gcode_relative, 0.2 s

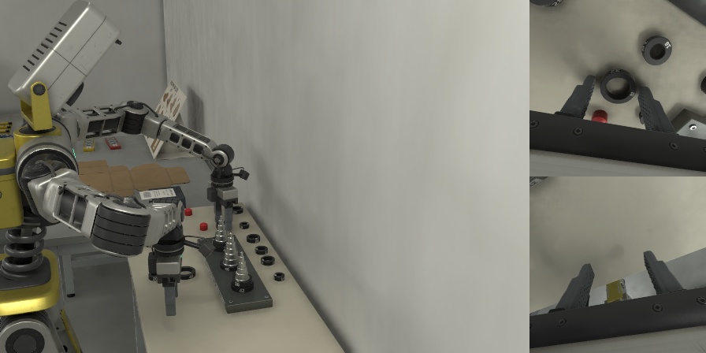R 277 -254 71, 0 0 -100, -26 -97 0, 68. L 535 245 17, 0 0 -100, 17 -99 0, 59. Base. Camera 51 -1527 813, 31 89 -33, 94 -33 0

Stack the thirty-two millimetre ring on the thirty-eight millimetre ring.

T2 G91 G1 X0.1 Y-0.3 Z-3.8 A0.0 B0.1 C0.1 S35.1
